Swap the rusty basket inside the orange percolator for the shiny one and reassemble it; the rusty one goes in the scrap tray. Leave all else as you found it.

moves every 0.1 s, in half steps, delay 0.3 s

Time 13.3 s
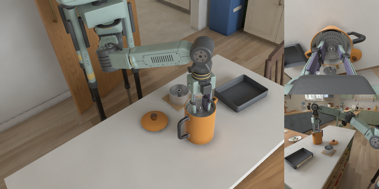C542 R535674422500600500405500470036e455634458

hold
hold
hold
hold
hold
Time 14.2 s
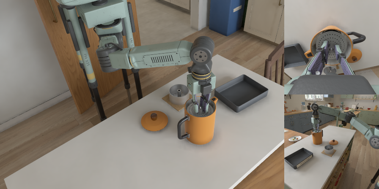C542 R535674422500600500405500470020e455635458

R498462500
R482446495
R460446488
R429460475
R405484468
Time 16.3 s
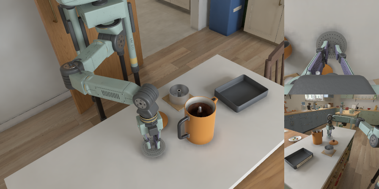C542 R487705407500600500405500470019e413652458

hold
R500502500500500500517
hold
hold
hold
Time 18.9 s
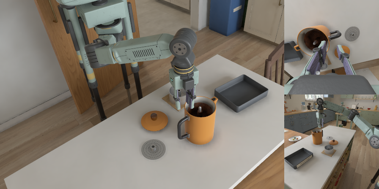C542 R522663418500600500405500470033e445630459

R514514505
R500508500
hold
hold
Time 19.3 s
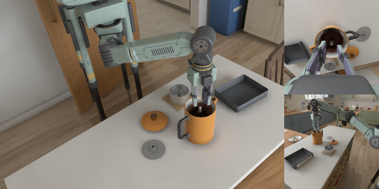C542 R535666422500600500405500470033e457631460

hold
R500526500
R500552500
R500568500
R500566500
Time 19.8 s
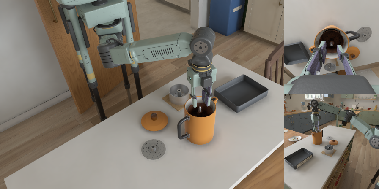C542 R535666422500600500405500470033e457631460

R500548500
R500524500
R500508500
hold
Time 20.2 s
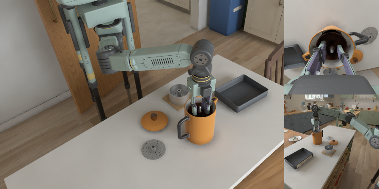C542 R535679422500600500405500470033e454637457

hold
R500500500500500500468
hold
hold
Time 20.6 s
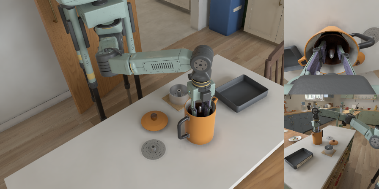C542 R535682422500600500405500470033e453639457

hold
hold
hold
hold
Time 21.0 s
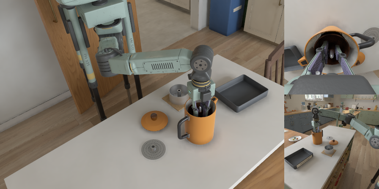C542 R535682422500600500405500470017e453639457

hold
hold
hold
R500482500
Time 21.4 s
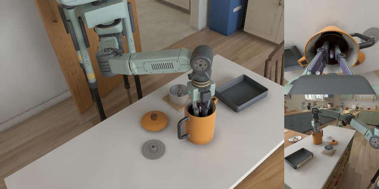C542 R535682422500600500405500470016e453639457

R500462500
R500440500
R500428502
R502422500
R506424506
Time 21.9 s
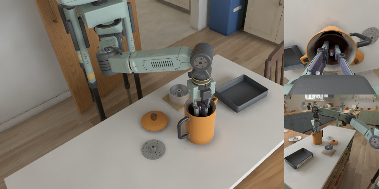C542 R535678422500600500405500470016e454637457

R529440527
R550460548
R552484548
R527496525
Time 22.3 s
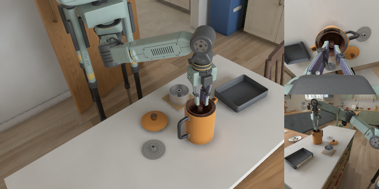C542 R536663423501600500405501470012e458630460

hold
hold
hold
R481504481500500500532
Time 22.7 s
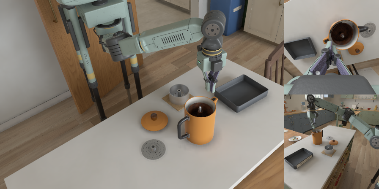C542 R544658431500600500405500470000e465627463

R461510464
R456530458
R463546465
R479542479
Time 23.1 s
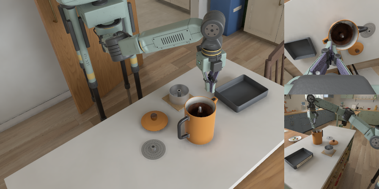C542 R543658430500600500405500470000e464627463

R492522492
R498508500
hold
hold
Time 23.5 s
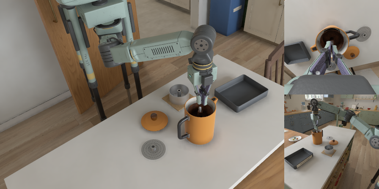C542 R535665423500600500405500470006e457631460

hold
R502524500
R502550500
R500568500
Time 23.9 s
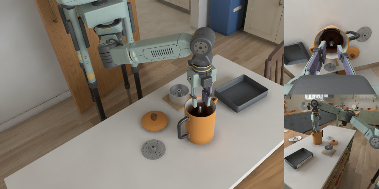C542 R535666422500600500405500470032e457631459

R498566500
R498546500
R500524500
R500508500
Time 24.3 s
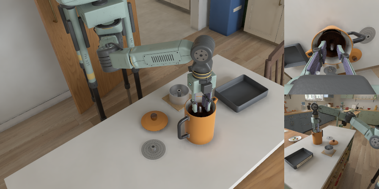C542 R535675423500600500405500470032e455635458

R500502500
hold
hold
R500500500500500500468
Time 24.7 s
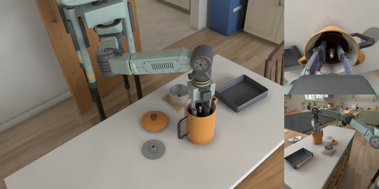C542 R535682423500600500405500470032e453639457

hold
hold
hold
hold
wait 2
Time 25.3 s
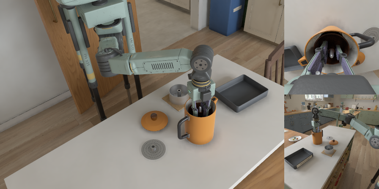C542 R535682423500600500405500470020e453639457

hold
hold
hold
R500482500
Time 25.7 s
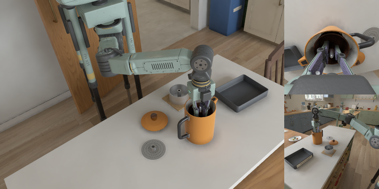C542 R535682422500600500405500470016e453639457

R500462500
R500440500
R502428500
R502422502
R506426506
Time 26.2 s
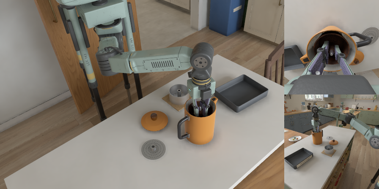C542 R535678422500600500405500470016e454637457

R527442525
R550462548
R569482567
R577496573
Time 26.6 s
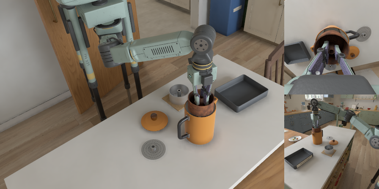C542 R536663423500600500405500470016e458630460

R579504575
R581508577
R579516577
R577526575
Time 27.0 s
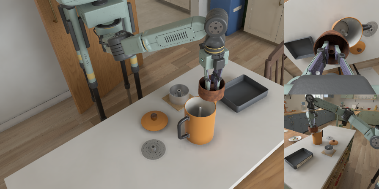C542 R549658435500600499405500470016e469627464

R575538573
R573546571
R569554567
R566562563
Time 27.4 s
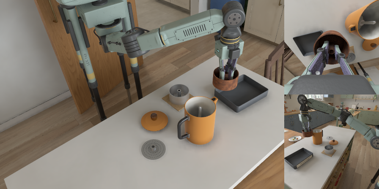C542 R565661451500600500405500470016e481628469

R564570561
R558572554
R542572542
R529566529
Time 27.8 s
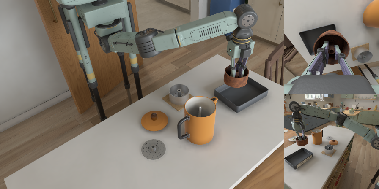C542 R580672466500600500405499470016e493633474

R514544513
R504522504
R500506500
R500502500
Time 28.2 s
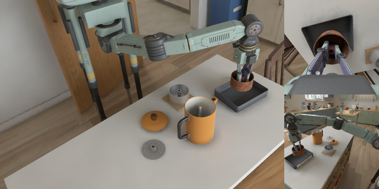C542 R590687475500600499405500470016e501641478

hold
hold
R500520500
R500542500
R498554500
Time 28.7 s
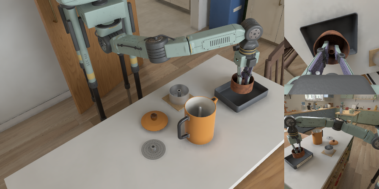C542 R590691476500600500405500470016e501642477

R500548500
R500532500
R500516500
R498506498
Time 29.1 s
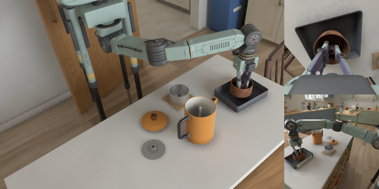C542 R590698476500600500405500470016e500646476

hold
R500500500
hold
R500500500500500500516
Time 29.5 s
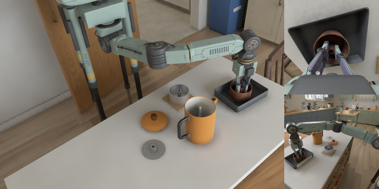C542 R590702476500600500405500470016e500648475

R500500500
hold
hold
hold
hold
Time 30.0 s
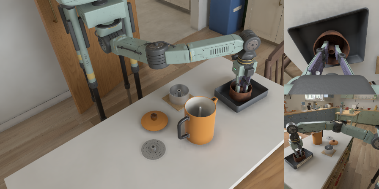C542 R590702476500600500405500470021e500648475

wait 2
R500476500
R496452500
R480440501
R456446500
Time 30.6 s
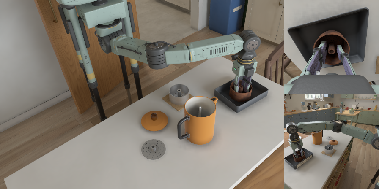C542 R590702476500600500405500470032e500648475

R426462501
R404482504
R390494504
R392496504
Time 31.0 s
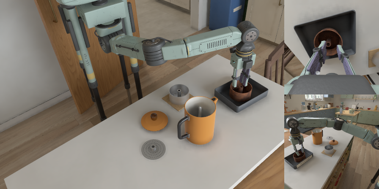C542 R586692476500600499405500470032e496642473

R390498504
R388498504
R392498504
R392498502
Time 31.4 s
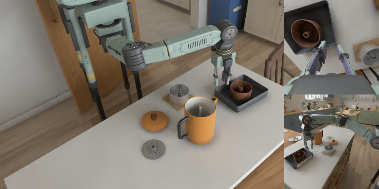C542 R565689476501600499405501470032e475639462

R388498504
R392500504
R412512502
R430522501
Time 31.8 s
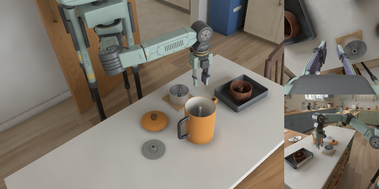C542 R541688477501600499405501470032e453638457

R462522502
R488516502
R500508500
hold
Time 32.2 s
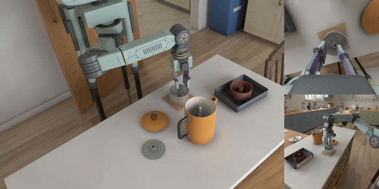C542 R522690478501600499405500470032e435639456

hold
R500528498
R500554498
R500550500
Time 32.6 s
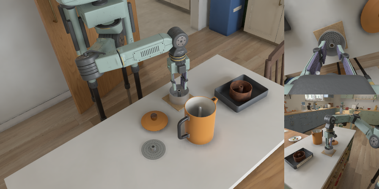C542 R521692478500600499405500470032e433640456

R500532500
hold
R498504500
hold
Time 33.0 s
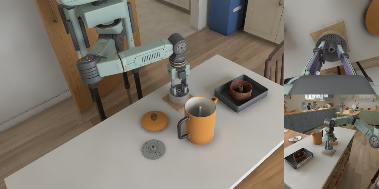C542 R521700477500600500405500470032e433644455

R500500500
R500500500500500500468
hold
R500500500
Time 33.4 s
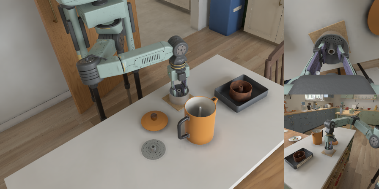C542 R520702478500600499405500470032e433645455

hold
hold
hold
hold
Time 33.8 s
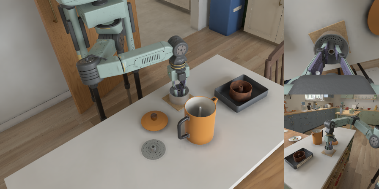C542 R520702477500600499405500470017e433645455

hold
hold
hold
R500480500
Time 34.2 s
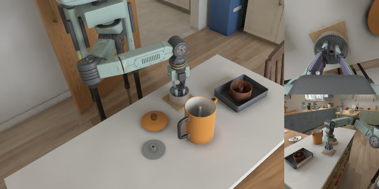C542 R520702477500600499405500470016e433645455

R500456500
R500426500
R500404498
R500390498
R502390494
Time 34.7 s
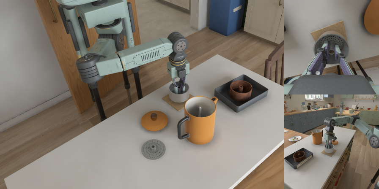C542 R520696478500600499405500470016e433643455

R507396480
R512400462
R516422439e520466513
R523446417
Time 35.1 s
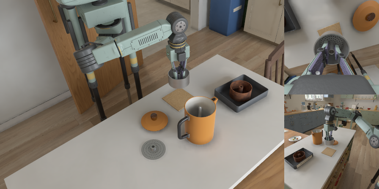C542 R521674476500600499405500470016e434633458

R526472399
R528492393
R528500389
R528500391
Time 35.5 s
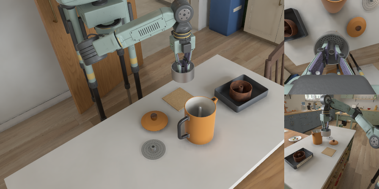C542 R525658463500600500405500470016e438626460

R530500391
R530504395
R524516411
R517526431
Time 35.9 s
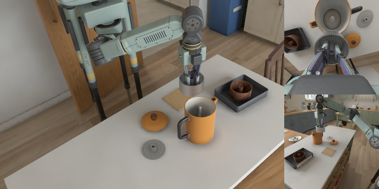C542 R530657440500600501405500470016e447628460

R510526460
R505520486
hold
hold
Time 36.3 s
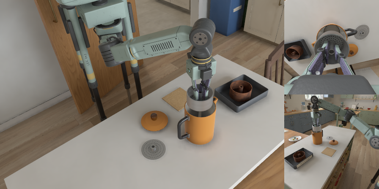C542 R535660423500600501405500470016e458630460

hold
R500502500
R500506500
R500510500
R500512500
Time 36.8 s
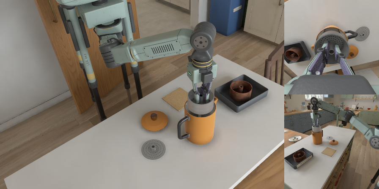C542 R535662422500600500405500470016e458631460

R500510500
R498510500
R498510500
hold
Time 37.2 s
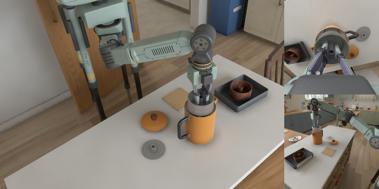C542 R535664422500600500405500470016e458632460

hold
hold
R502526500
R502556500
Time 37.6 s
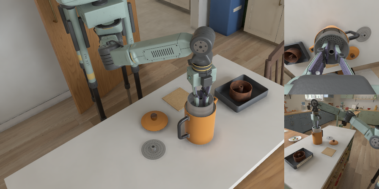C542 R535666422500600500405500470016e457633459

R500572498
R500568500
R498546502
R500526500
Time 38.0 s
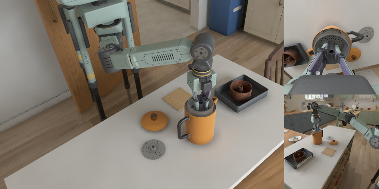C542 R535673422500600499405500470016e456635458

R500508500
hold
R500502500
hold
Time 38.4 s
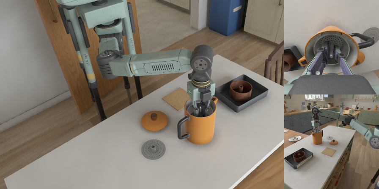C542 R535682422500600500405500470016e453641456

R500502500500500500516
hold
hold
hold
hold
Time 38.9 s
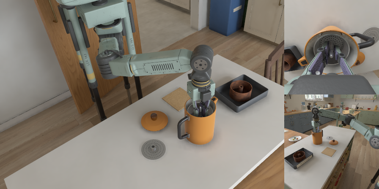C542 R535682422500600499405500470018e453641456

hold
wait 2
R500474500500500500504
R500448500
R496424498
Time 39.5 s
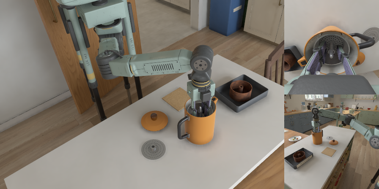C542 R535682422500600500405500470032e453641456

R486418495
R455436484
R423466475
R401488466
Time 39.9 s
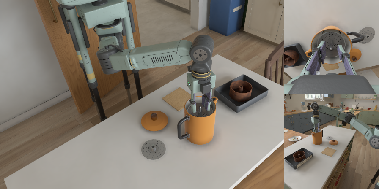C542 R534670422500600500405500470036e455636458

R393498466
R395504466
R393508466
R403524468
